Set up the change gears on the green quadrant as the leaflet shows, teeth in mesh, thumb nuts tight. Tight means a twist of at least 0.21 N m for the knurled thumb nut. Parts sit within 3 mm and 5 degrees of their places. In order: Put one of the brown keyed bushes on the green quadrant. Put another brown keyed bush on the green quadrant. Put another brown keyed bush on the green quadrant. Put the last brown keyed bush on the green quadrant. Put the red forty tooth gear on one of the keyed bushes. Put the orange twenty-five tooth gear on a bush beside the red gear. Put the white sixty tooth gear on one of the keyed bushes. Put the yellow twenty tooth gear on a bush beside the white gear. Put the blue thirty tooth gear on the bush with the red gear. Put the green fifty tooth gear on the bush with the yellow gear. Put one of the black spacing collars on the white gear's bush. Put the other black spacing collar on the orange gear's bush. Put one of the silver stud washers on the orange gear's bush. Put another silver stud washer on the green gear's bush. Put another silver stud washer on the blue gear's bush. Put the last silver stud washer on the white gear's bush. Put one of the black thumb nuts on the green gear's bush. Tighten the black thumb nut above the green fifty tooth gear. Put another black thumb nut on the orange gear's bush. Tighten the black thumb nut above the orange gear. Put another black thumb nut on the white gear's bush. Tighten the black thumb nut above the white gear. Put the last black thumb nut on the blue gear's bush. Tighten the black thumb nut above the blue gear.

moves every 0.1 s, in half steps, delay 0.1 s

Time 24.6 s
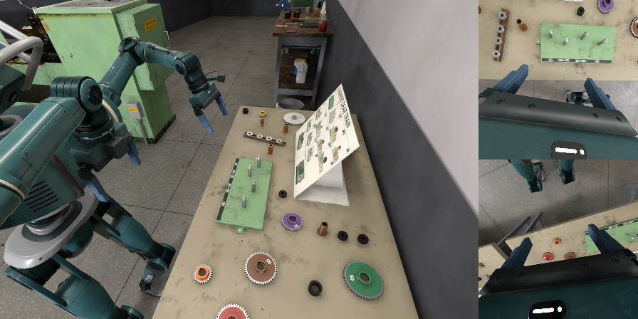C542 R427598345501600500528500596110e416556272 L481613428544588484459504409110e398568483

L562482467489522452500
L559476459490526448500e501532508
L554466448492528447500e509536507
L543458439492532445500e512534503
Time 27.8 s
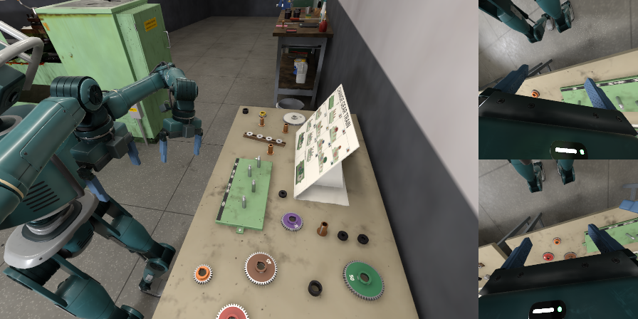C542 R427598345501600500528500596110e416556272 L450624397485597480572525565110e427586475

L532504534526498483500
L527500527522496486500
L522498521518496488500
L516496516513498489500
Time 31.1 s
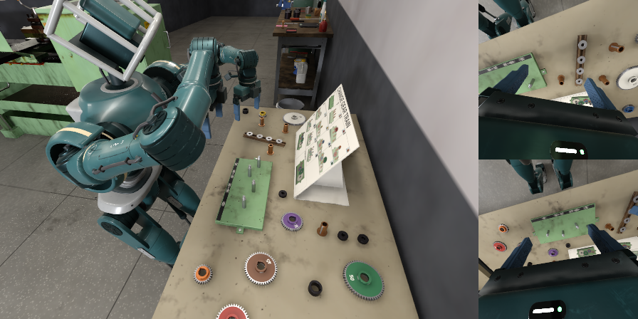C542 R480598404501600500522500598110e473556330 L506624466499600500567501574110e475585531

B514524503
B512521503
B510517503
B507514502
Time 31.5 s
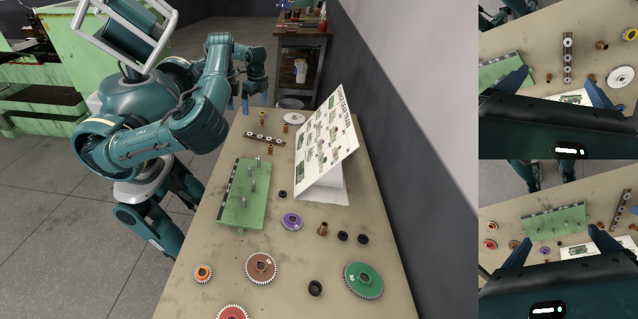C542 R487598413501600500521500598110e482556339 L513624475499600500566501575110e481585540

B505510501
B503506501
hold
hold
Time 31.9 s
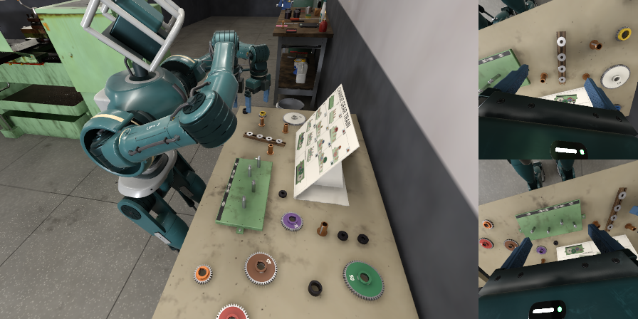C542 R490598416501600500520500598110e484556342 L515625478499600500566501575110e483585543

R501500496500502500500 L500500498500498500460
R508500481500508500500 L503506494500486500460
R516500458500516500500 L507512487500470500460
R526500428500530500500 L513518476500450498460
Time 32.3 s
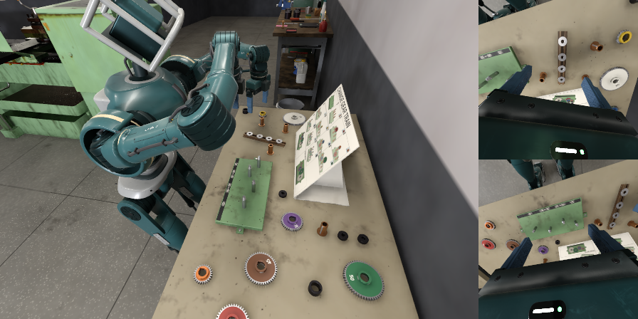C542 R491598411501600500526500596110e483557338 L516626476499600500557501582089e484585542

R535500403500540500500 L517524467500432498461
R539500393500544500500 L517528465500424500500
R539500391500544500500e454516424 L519528465500422498500
R539500391498544500500e450514431 L519528465500422498500
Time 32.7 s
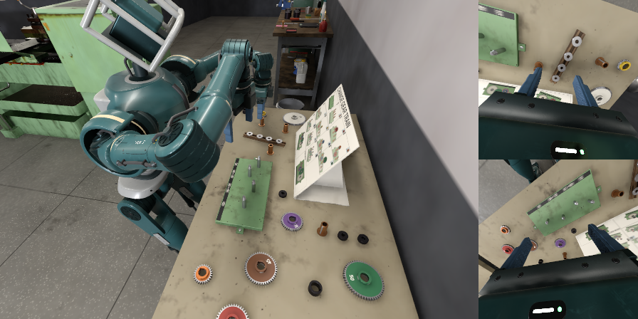C542 R499598389501600500556499583110e474561320 L520631469499600500505500600053e491586537

R542500390498546500500e453514440 L519528463500422498500e532498472
R542500390500546500500e453516446 L522540459500422500500e533502468
R539502391500544500500e456514455 L523552456500426500500
R539500391498544500500e454500465 L521568455500446498500
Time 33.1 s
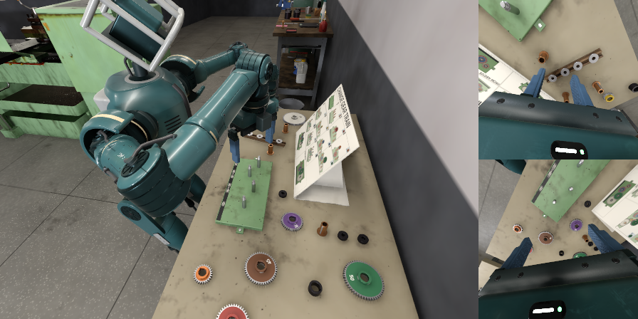C542 R508598364500600501581499559110e463564308 L524640460499600500449499586050e499587530

R542498390498546500500e459498472 L520574459500468498500
R542500390498546500500e470506478 L516558470500484500500
R541502392498544500500e479508484 L509534483
R537500401498540500500 L503516493
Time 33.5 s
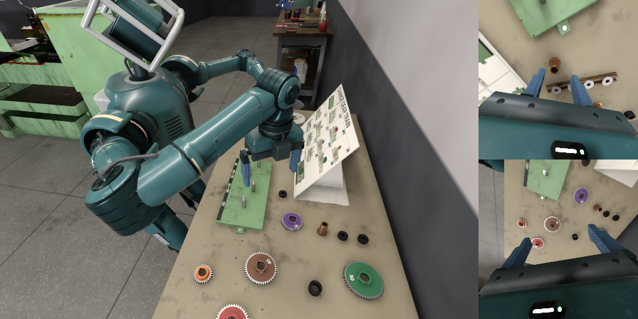C542 R517598340500600500596500528110e456565302 L528653453499600501436499577050e504592523

R531498412498536500500
R522500437498526500500
R515502464498514500500
R507500487498506500500
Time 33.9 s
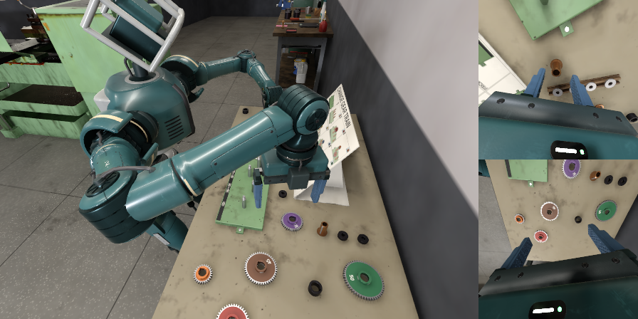C542 R522598325500600500600500508110e455566301 L528653453499600501437499577050e504592523

R502500498
hold
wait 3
R502498502
hold
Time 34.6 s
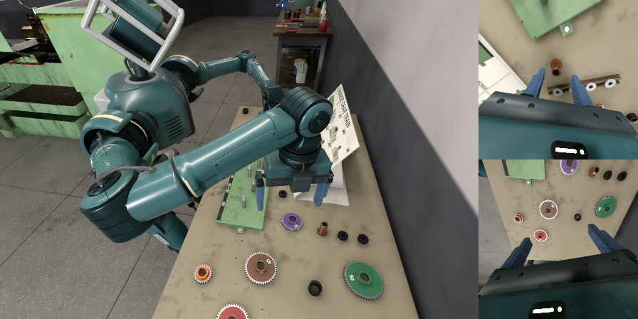C542 R522598325500600499600500507110e456566302 L528653453499600500437499577050e504592523

hold
hold
L502508500498488500500
L504518501498478498500
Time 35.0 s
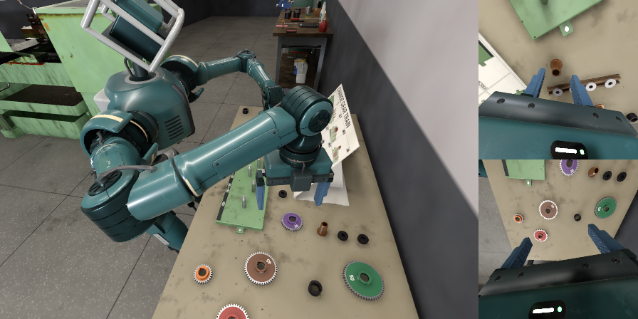C542 R523597325500600499600500507110e456566302 L528654453499600500434500575050e504592523

L506532501498474498500
L504542499498476500500
L502536498500486500500
L502526500
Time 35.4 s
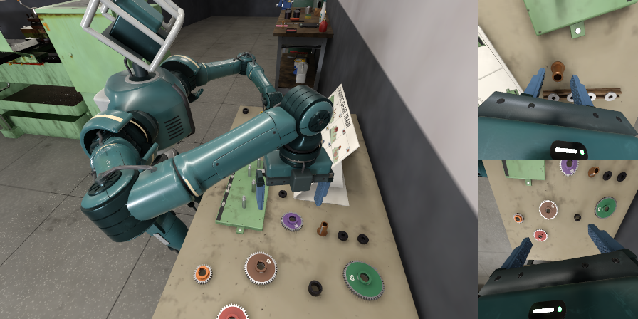C542 R523597325500600499600500507110e456566302 L529661453500600499423500564050e504596523

L500514500
hold
hold
L500498500500500500460
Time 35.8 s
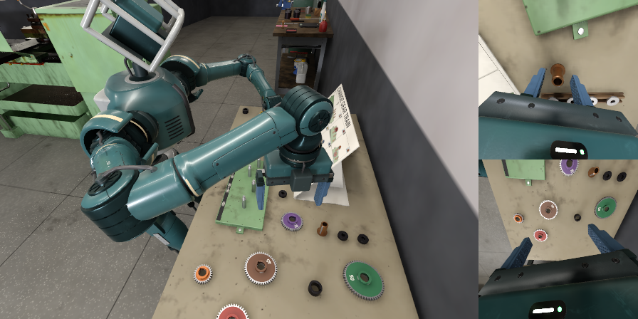C542 R523597325500600499600500507110e456566302 L529663453500600499423500563050e504596523

L500498500500500500460
L500500500500500500460
L500500500500500500463
hold
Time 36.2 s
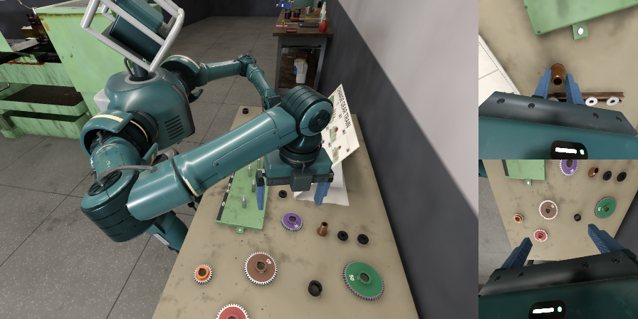C542 R523597325500600499600500507110e456566302 L529663453500600499423500563021e504596523

hold
hold
hold
L502480500
L500454500
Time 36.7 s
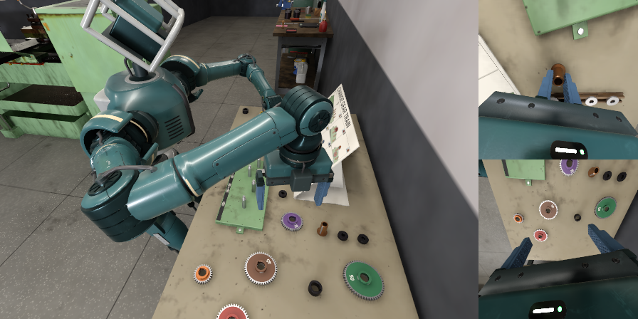C542 R523597325500600499600500507110e456566302 L529662453500600500423500563021e504596523

L498424498500506500500
L497406495500516500500
Re502500500 L494418487500540500500e505462495
L490446480500562500500e509474487
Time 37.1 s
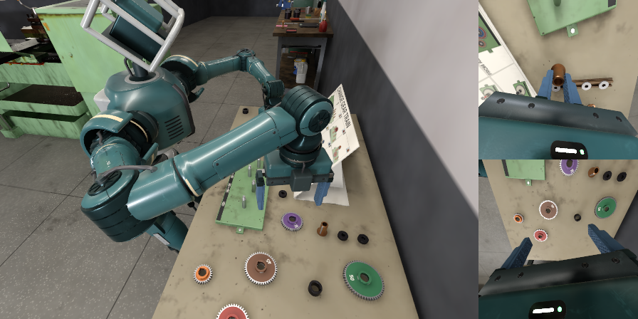C542 R523597325500600499600500507110e456566302 L529644452500600499434501575021e504589523

L488474477500572502500e512488482
L486492477500576502500e512496480
L487500475500578500500e512498482
L488500475500576500500
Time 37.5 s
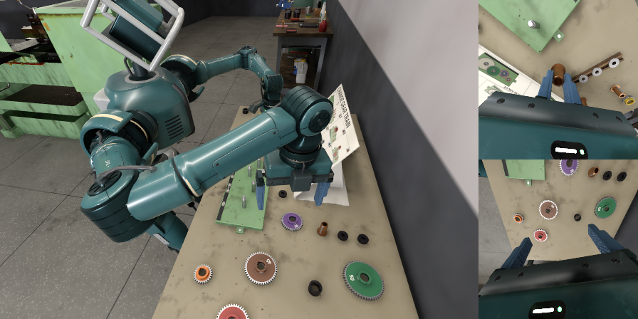C542 R523598325500600499600500507110e456566302 L526641447499600499485501599021e507587519

L488500475500576500500
L486502477500576500500
L486500477500578500500
L486498477500578500500
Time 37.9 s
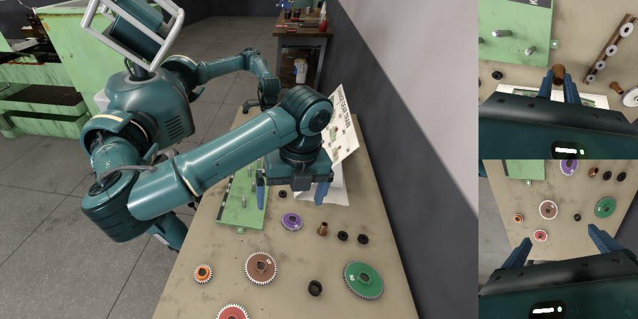C542 R523597325500600499600500507110e456566302 L523641441499600500542501591021e510588515

L488500477500576500500
L488500475500576500500
L487500475500576500500
L486500477500578500500e510498482
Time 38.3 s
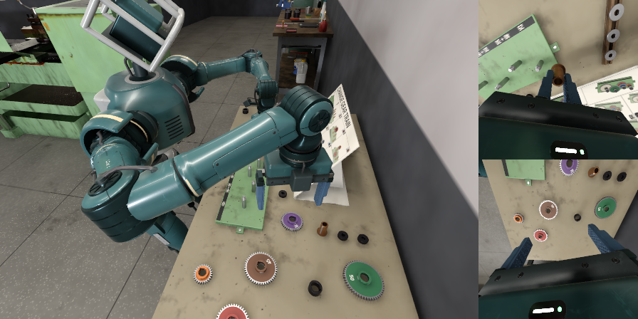C542 R523597325500600499600500507110e456566302 L520641436500600500585500552021e512588510

L488500477500578502500e508494479
L488500475500576502500
L486500477500576500500
L486496477498576500500
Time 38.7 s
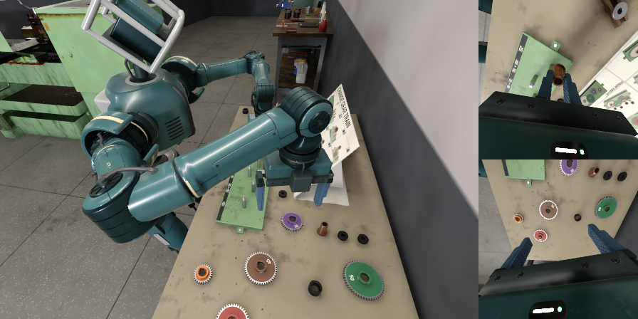C542 R523597325500600499600500507110e456566302 L517641431499600500600501496021e514588506

L488500479500570500500
L492500480500562500500
R500502500 L494500487500544500500
L495500493500526500500
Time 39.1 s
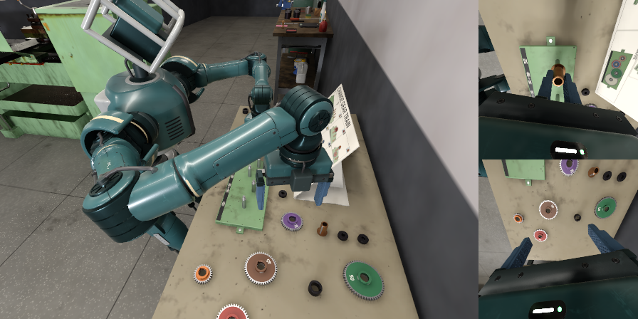C542 R523598325500600499600500507110e456566302 L515641427500600500588500452021e515589502

L496500497500512500500
hold
hold
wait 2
L500512500
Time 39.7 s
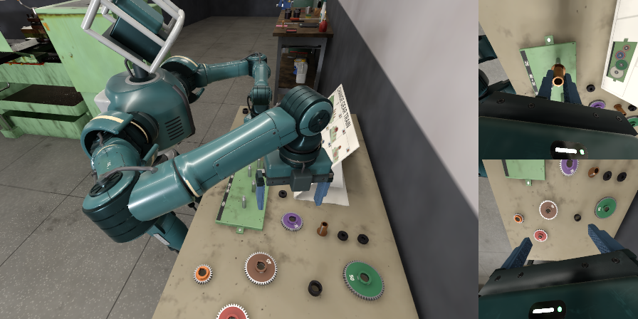C542 R523598325500600499600500507110e456567302 L515641427500600500585500447021e516589501

L500524500
L500526500
L500524500
L500528500
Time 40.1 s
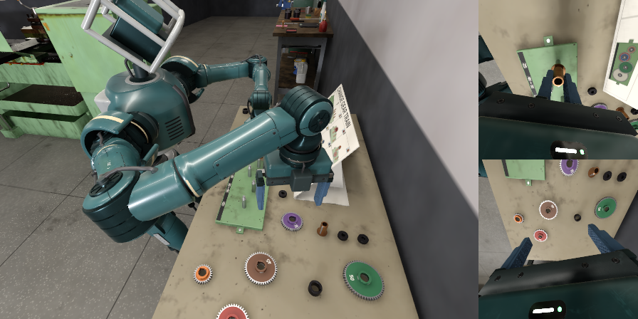C542 R523598325500600499600500507110e456566302 L515647426500600500585500447021e516592501

L500534500
L500544500
L500550500
L500540500498500500500
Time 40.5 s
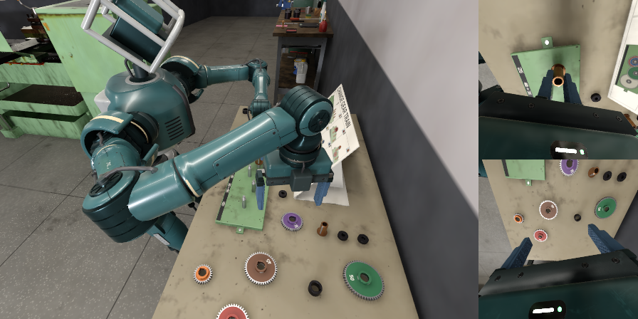C542 R523598325500600499600500507110e456566302 L515656427499600500585501447021e515596501

L500526500e498508500
L500512500e500496500
Le500496498
hold
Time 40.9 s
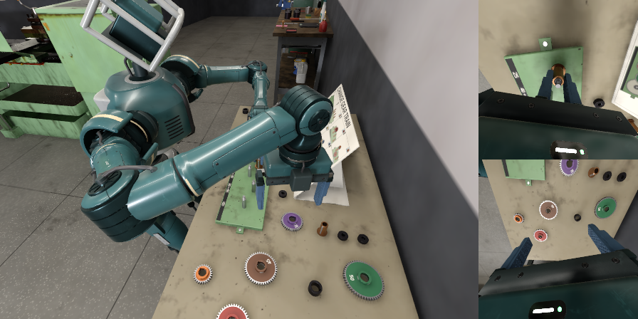C542 R522598325500600499600500507110e456566302 L515659427500600499585500447021e515597501

hold
hold
L500502500500500500529
hold
hold
